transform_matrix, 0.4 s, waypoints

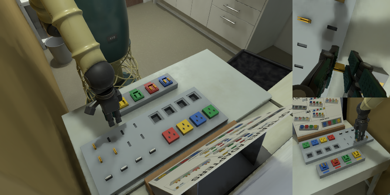R 648 -227 101, 0 -1 -100, -100 4 0, 21. Camera 1062 -315 705, -55 32 -77, 55 84 -4
matrix: -0.036 -0.999 -0.003 0.648 -0.999 0.036 -0.007 -0.227 0.008 0.002 -1.000 0.101; gripper: 0.021

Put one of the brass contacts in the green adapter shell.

matrix: -0.036 -0.999 -0.006 0.587 -0.999 0.036 -0.002 -0.112 0.002 0.005 -1.000 0.100; gripper: 0.000
